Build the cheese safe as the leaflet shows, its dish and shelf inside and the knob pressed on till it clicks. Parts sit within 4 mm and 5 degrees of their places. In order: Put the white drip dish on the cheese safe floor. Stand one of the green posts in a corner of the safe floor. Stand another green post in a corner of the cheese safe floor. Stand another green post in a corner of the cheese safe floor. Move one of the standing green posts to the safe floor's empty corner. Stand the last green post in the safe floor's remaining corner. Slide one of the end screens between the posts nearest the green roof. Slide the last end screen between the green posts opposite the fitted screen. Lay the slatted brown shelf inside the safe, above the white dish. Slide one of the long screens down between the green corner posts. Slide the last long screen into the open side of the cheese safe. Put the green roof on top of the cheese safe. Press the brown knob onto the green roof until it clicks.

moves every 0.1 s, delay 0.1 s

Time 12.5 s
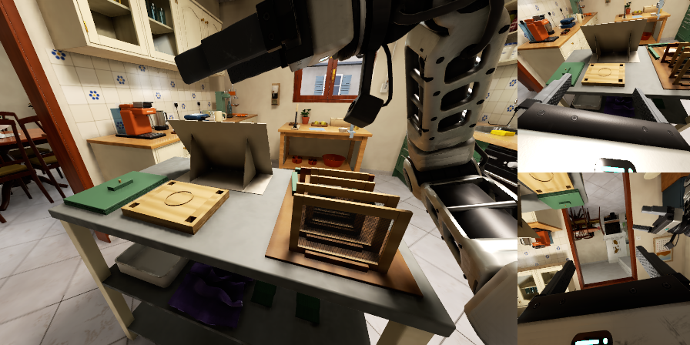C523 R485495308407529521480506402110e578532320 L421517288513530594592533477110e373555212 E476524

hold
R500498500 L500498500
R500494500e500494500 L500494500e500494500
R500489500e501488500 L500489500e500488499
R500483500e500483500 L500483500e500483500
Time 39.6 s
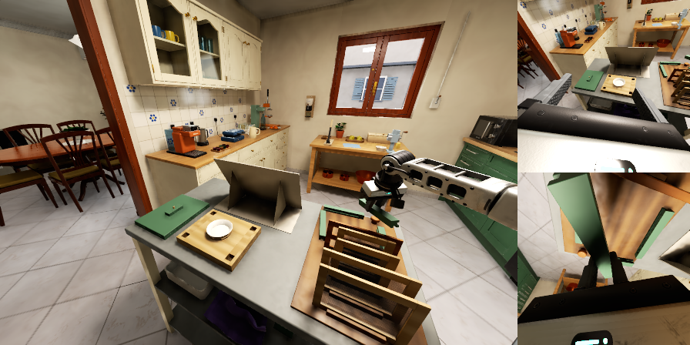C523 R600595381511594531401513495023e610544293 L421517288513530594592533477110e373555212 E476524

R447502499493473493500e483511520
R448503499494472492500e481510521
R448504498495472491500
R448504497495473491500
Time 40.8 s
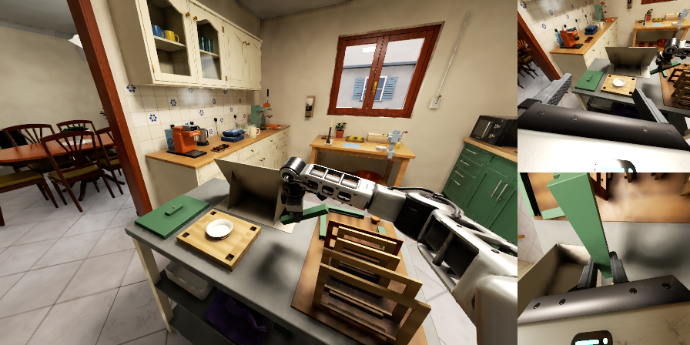C523 R531601376520595526482529406023e578555319 L421517288513530594592533477110e373555212 E476524

R455518482496476488500
R456516482496475487500
R456510485497475486500
R456503489498475485500
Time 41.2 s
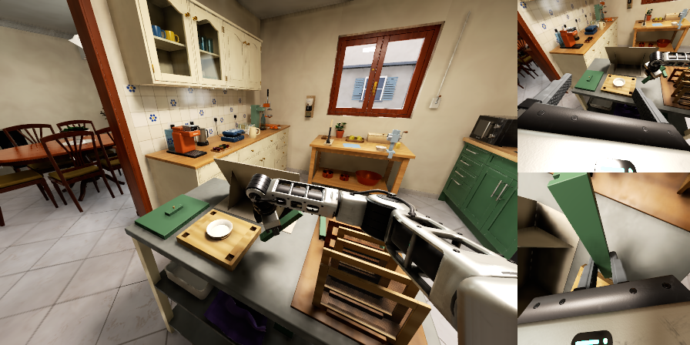C523 R514608369527592528517525405023e562558323 L421517288513530594592533477110e373555212 E476524

R457497492498476484500
R458492493499476483500
R461488493501477482500e453481500
R464487494503478481500e455478497
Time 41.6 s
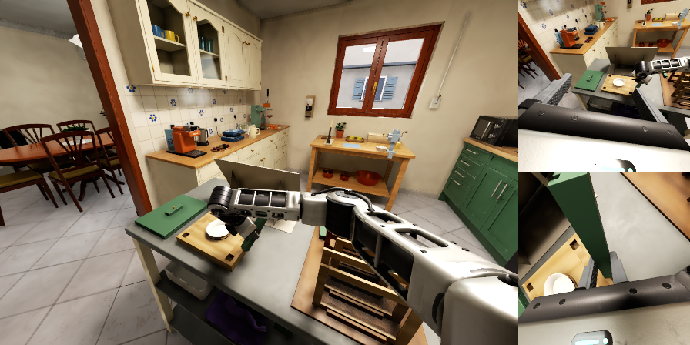C523 R493608365537585538559510420023e542556325 L421517288513530594592533477110e373554212 E476524

R468488495505479481500e457479494
R471492495505480481500e462487491
R477501496505484484500e469498489
R484510496505488488500e476506490
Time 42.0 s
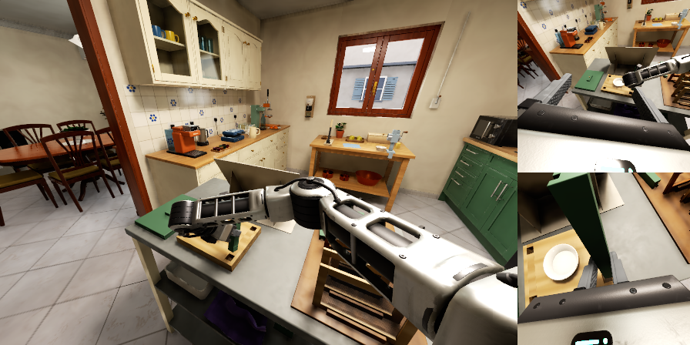C523 R478603362544570556582493443023e524548323 L421517288513530594592533477110e373554212 E476524

R492514498503493493500
R497514499
R499508500
hold
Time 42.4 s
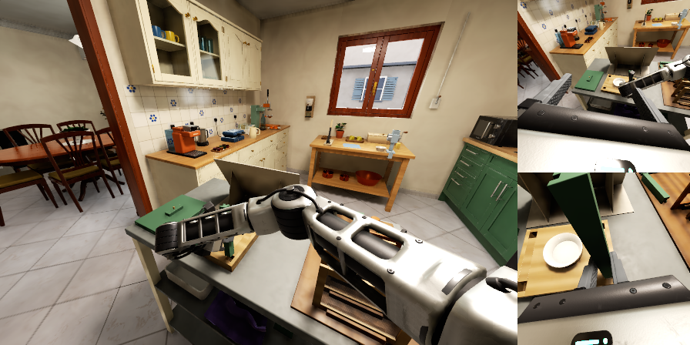C523 R474609362546562564587485453023e517551320 L421518288513530594592533477110e373555211 E476524

hold
R501501500
R501503500500500499500
R501505500
R500505500500501499500
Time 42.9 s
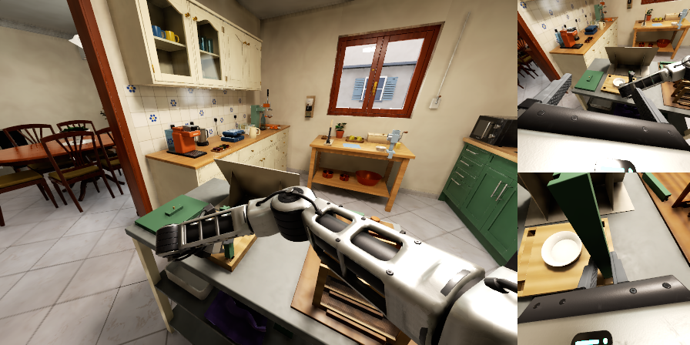C523 R474610361546562564587485453023e517552320 L421518288513530594592533477110e373555211 E476524

R500503500
R500502500501500500500
R500502501
R499501502502500501500
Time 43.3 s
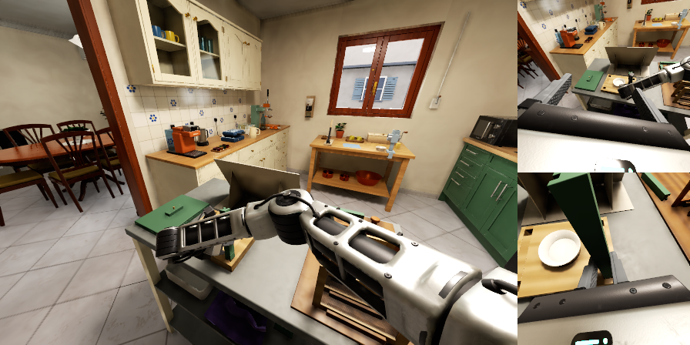C523 R474612362547561564586484452023e516553319 L421518288513530594592533477110e373555211 E476524

R499500500504500501500
R501501498506500502500e500497501
R502502496508500502500
R502502495510500503500e498498500
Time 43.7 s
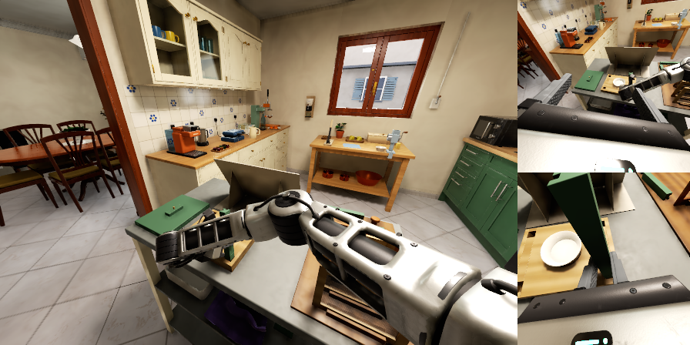C523 R474612361546558567587488451023e516553319 L421517288513530594592533477110e373555212 E476524

R502504495510500503500e497499499
R502504496507500502500e497499499
R501505498504500501500e496500498
R501505499e497499499
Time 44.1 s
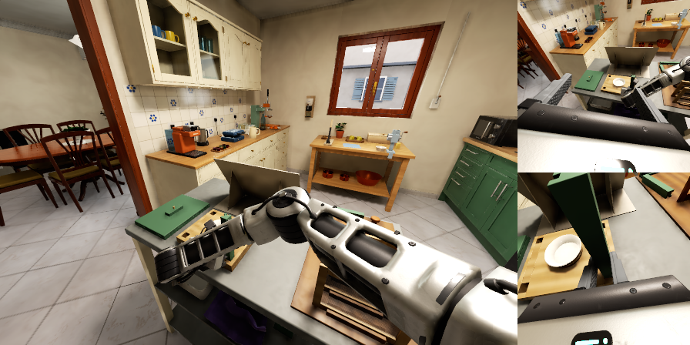C523 R475613359543551574587498451023e515552319 L421517288513530594592533477110e373555212 E476524

R501507499
R500508500
R500505500
hold
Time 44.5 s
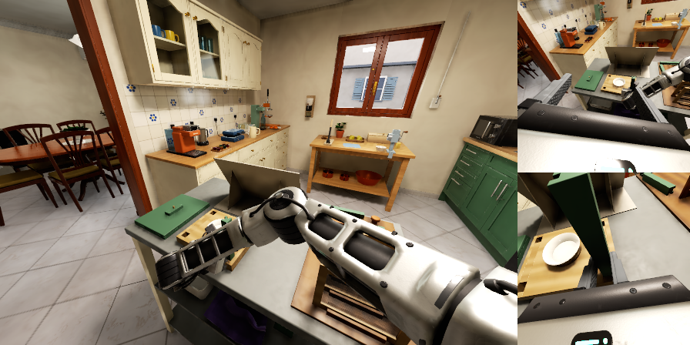C523 R475616359543550575587500451023e514552318 L421517288513530594592533477110e373554212 E476524

hold
R501501500500500500523
hold
R500500500
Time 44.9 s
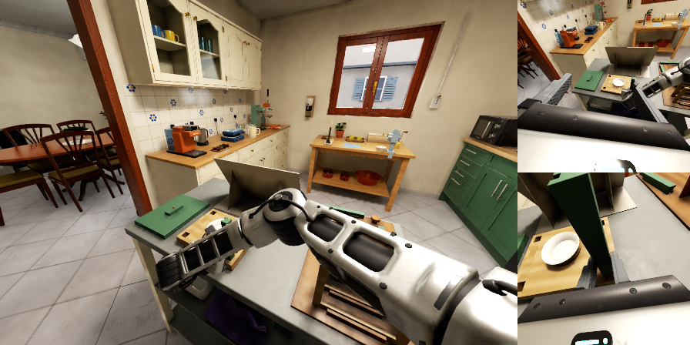C523 R475616359543550575587499451026e514552318 L421517288513530594592533477110e373554212 E476524

hold
hold
hold
hold
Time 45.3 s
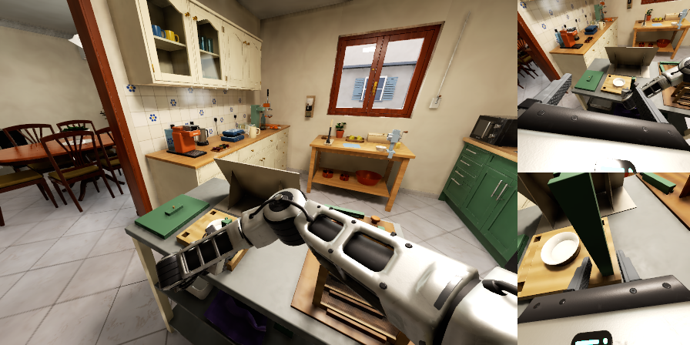C523 R475616359543550575587499451046e514552318 L421517288513530594592533477110e373554212 E476524

hold
hold
hold
R497497494
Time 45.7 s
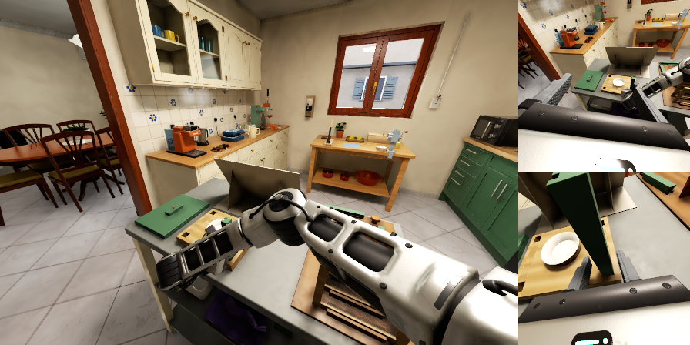C523 R475616359543550575587499451046e514552318 L421517288513530594592533477110e373554212 E476524

R494494488
R491487483
R491480480
R497468484e497474502
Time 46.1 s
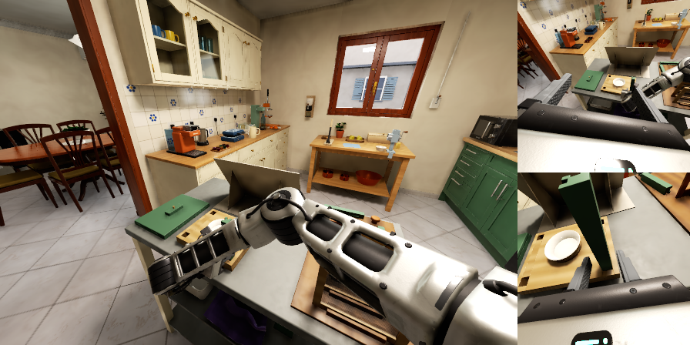C523 R473613354543550575587499451046e512551317 L421517288513530594592533477110e373554212 E476524

R505458489500500499500e502458505
R509451493e502448502
R509450493e502444497
R509450492e503442492
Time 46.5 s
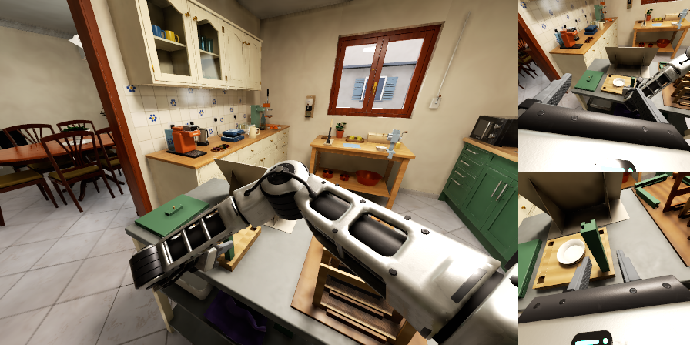C523 R473597349543549576587499451046e512535318 L421517288513530595592533477110e373554212 E476524

R509451492e506448490
R508457493500501500500e508459490
R506466495500501501500e507466489
R504477496e505477492
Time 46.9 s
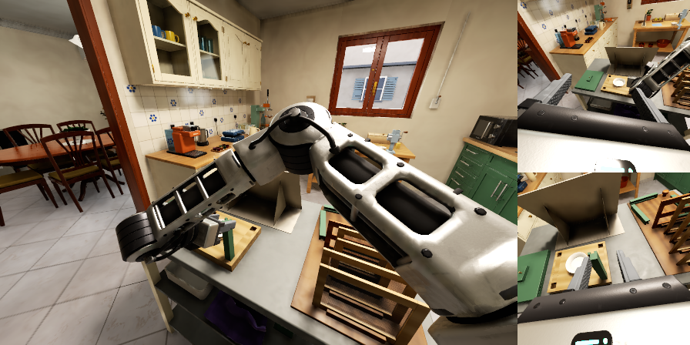C523 R477576345543549575587499451046e515513315 L421517288513530595592533477110e373554212 E476524

R503486497
R501494499
R500498500
hold
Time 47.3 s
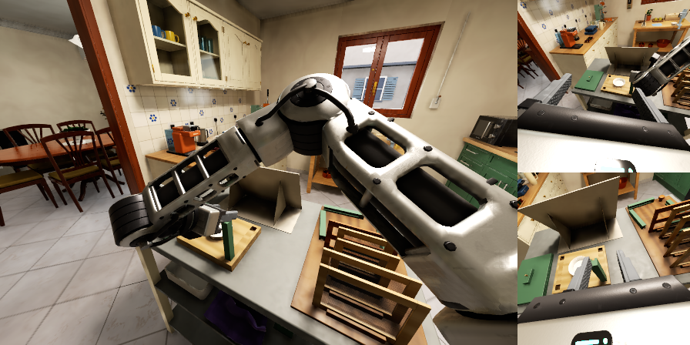C523 R478569344543550575587500450046e517507313 L421517288513530594592533477110e373554212 E476524

hold
E507501
E527505
E557512
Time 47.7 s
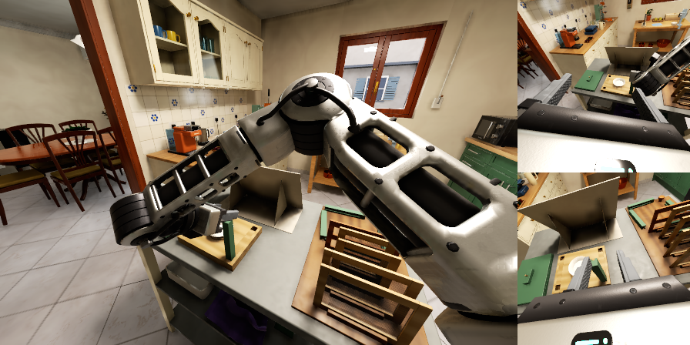C523 R480569344544550575586500449046e518507312 L422517289514530594591533476110e372554213 E476524

E590519
E619524
E639528
E649530
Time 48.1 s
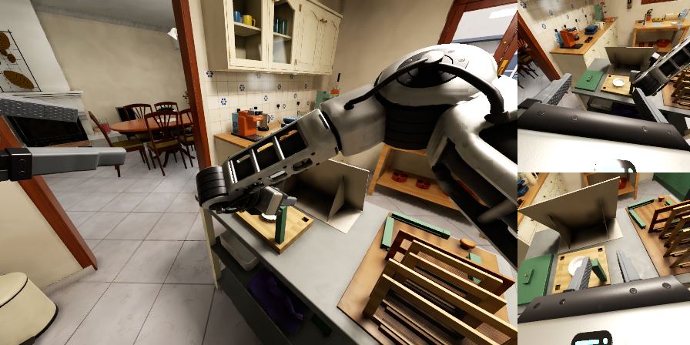C528 R525567343569550552560500420046e549505298 L451515313549530582575533443110e376553262 E499528

E648530
E636527
E612523
E580516
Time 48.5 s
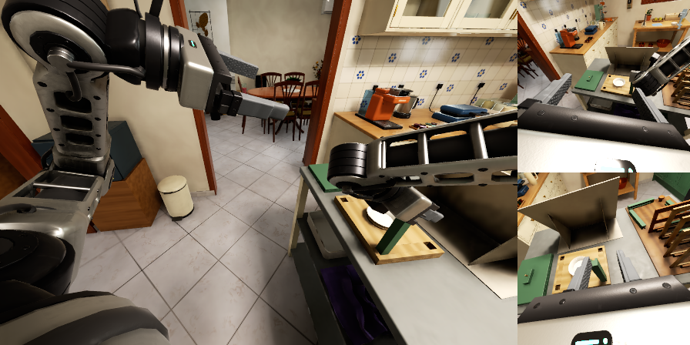C535 R587565306587550502502500400046e580502256 L509513325588530538528533410110e419550328 E534536

E546509
hold
hold
hold
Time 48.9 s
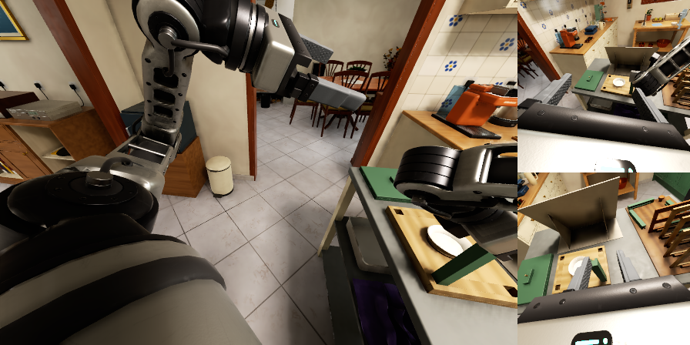C538 R601564285585550483481500402046e584501238 L529512321594530518508533406110e441549342 E547538

hold
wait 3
B499500496
B499500490
B498500483
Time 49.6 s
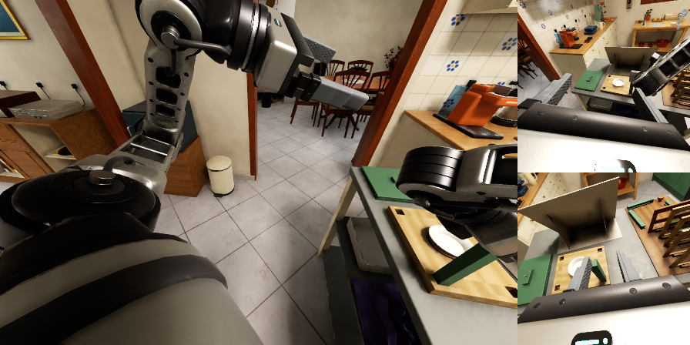C538 R601564285585550483481500402046e584501238 L530512321594530518507533406110e442549342 E547538

B497500476
R501500499 B496500470
B496500464
L501500499 B495500459
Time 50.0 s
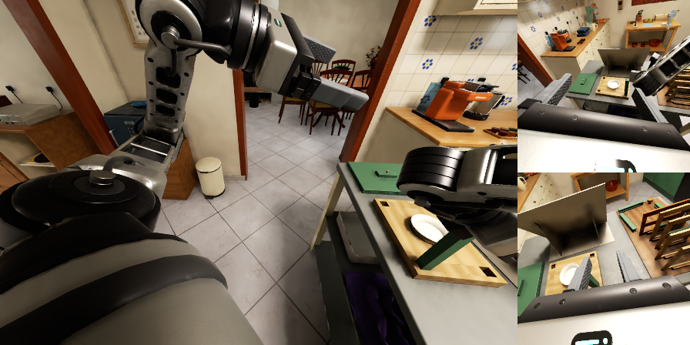C538 R601564285585550483481500402046e584501239 L530512321594530518507533406110e441549342 E547538

B495500453
B494501448
B493501443
B492500438
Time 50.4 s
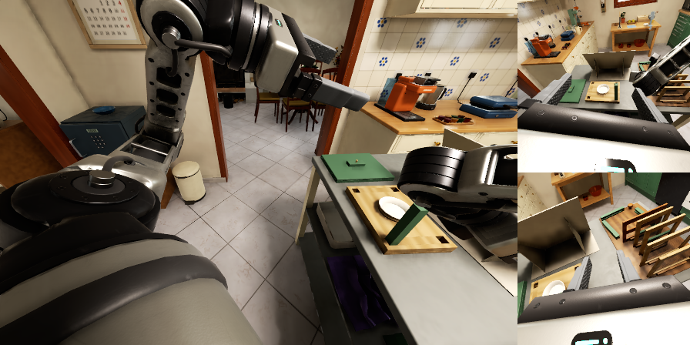C538 R601564285585550483481500402046e584501240 L530512321594530518507533406110e440549342 E547538

R500500499 B492500434
B492501430
B491501426
R500500500500501500500 B491500423
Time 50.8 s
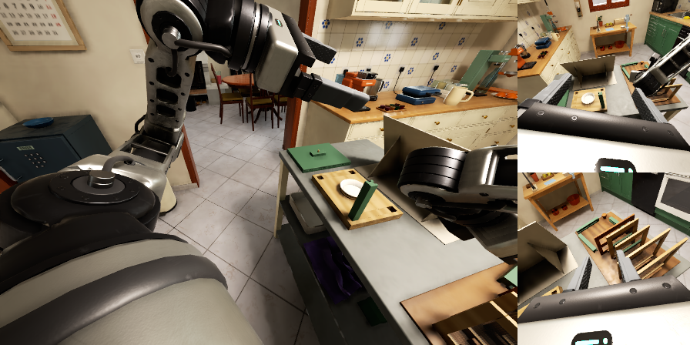C538 R601564284585550483481500402046e584501241 L530512321594530518507533406110e439549342 E547538

B491500421
L501500500 B490501419
B490501417
B490501416
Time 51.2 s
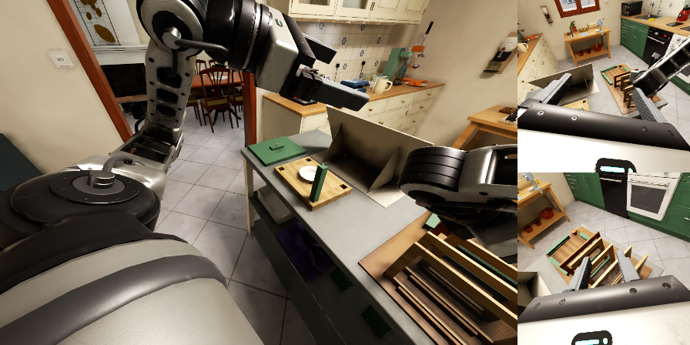C538 R602564284585550482480500402046e584501241 L530512321594530518507533406110e439549341 E547538

B490501415
R500500500 B490501415
B490501415
B490501416
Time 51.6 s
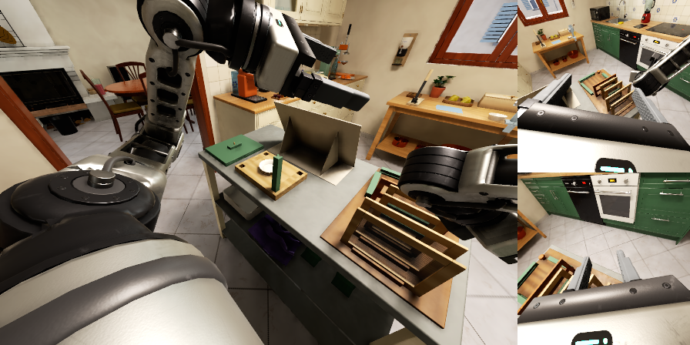C538 R602564284585550482480500402046e584501241 L530512321594530518507533406110e439549341 E547538

B490500417
B490500419
B490501422
B491501425
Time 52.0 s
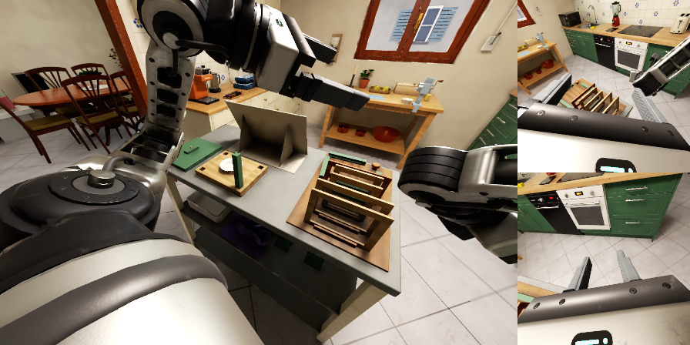C538 R602564284585550482480500402046e584501241 L530512321594530518507533406110e439549342 E547538

B492501428
B492500431
B492500435
B493500439
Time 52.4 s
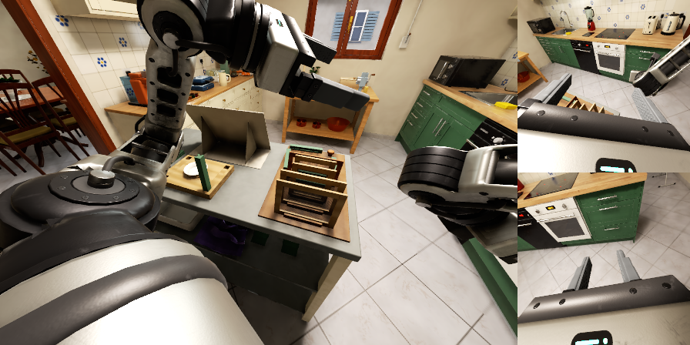C538 R602564284585550482480500402046e584501240 L530512321594530518507533406110e439549342 E547538

B493501444
R499500501 B494501449
B495500455
B495500461
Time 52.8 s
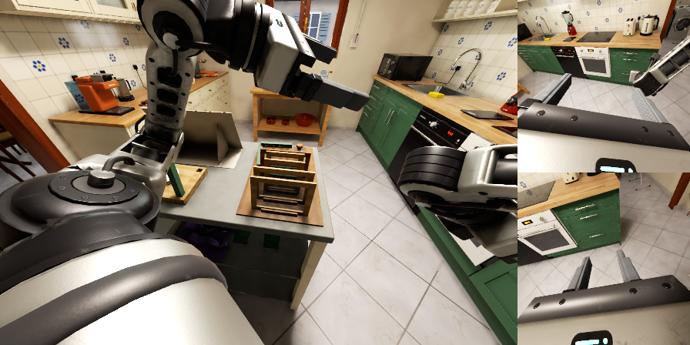C538 R601564284585550482480500402046e584501240 L530512321594530518507533406110e440549342 E547538

L500500500 B496500467
B497500472
R500500501 B498500478
R500500501 B498500485
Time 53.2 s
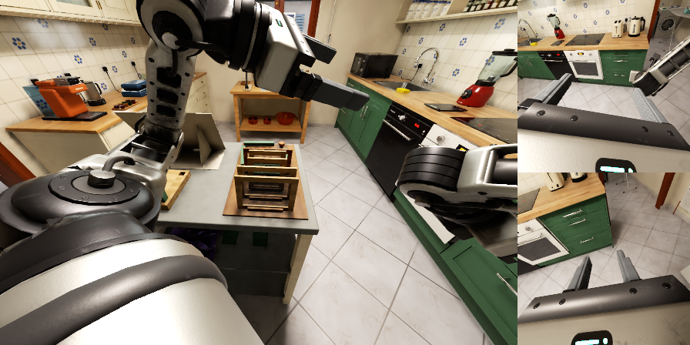C538 R601564284585550482480500402046e584501239 L530512321594530518507533406110e441549342 E547538

R499500501500499500500 L499500500 B499500492
B501500496
B508500491
B518500479
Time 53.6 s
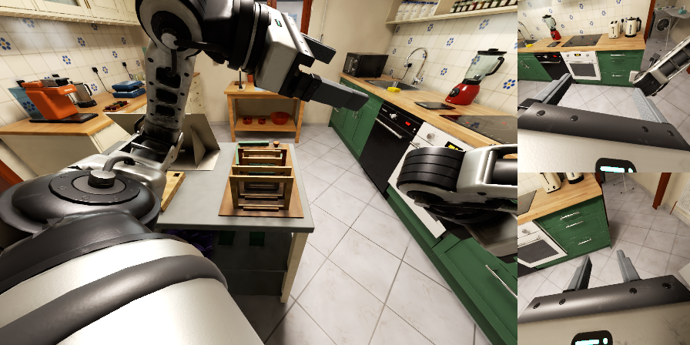C537 R601564285585550483481500402046e584501238 L530512321594530518507533406110e442549342 E547538

B530499466
B540498455
R502501500 B549498445
R502501499 L502500500 B556497437
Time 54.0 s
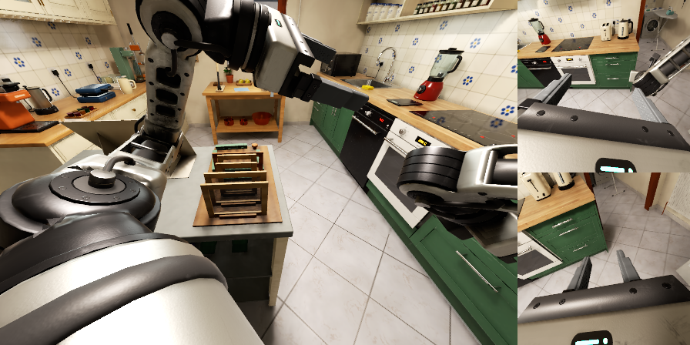C538 R601564285585550483481500402046e582501238 L530512321594530518507533406110e438549340 E547538

R502500500499501500500 B561496431
R502501500 B565495427
R501501499 B566495425
L501500500 B566496425
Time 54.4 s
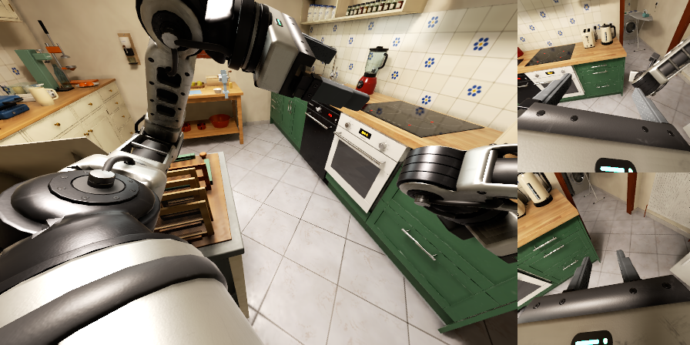C538 R602564284585550482480499402046e581501238 L530512321594530518507533406110e436549339 E547538

B563496428
B559496432
B554496439
B547498447
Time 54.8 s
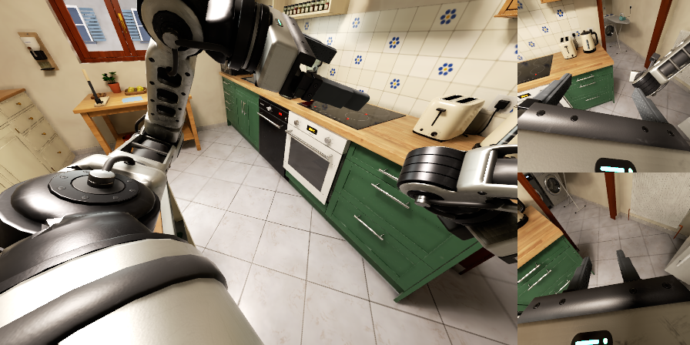C538 R601564284585550482480499402046e581501238 L530512321594530518507533406110e437549339 E547538

R499499500 B537499457
B527499469
L497499498 B517499481
R498499500
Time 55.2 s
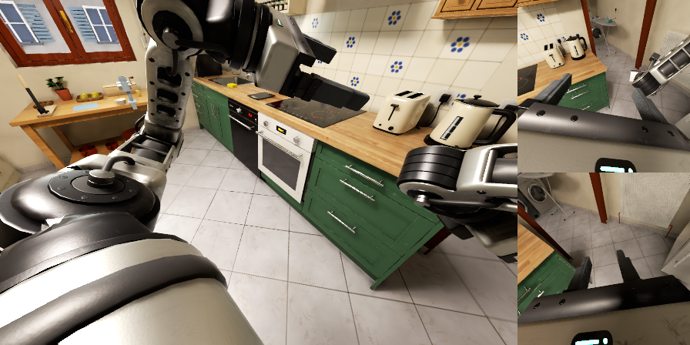C538 R601564285585550482480499402046e583501238 L530512321594530518507533406110e440549342 E547538

B502500502
L497499500 B504501509
B508501513
B512500518
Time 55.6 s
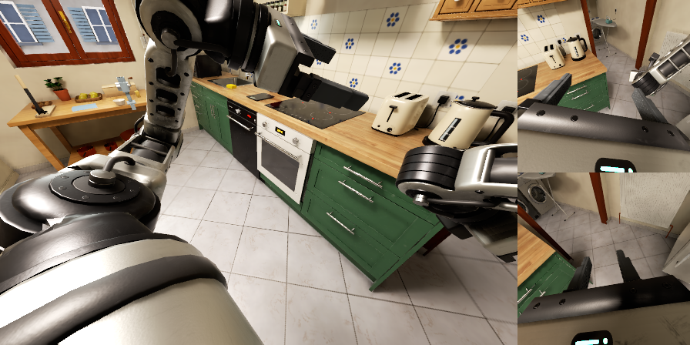C537 R601563285585550482480499402046e584502238 L530512321594530518507533406110e443549343 E547538

B516500523
R500500500501499500500 B519500528
B522501533
R500500501500500500500 B525501538
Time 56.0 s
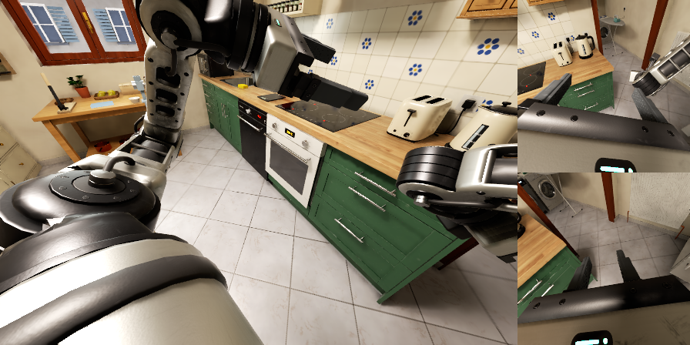C538 R601564285585550483481500402046e583501236 L530512321594530518507533406110e442549342 E547538

L499500500 B528501543
B530501547
B533502551
R499500501 B536502555
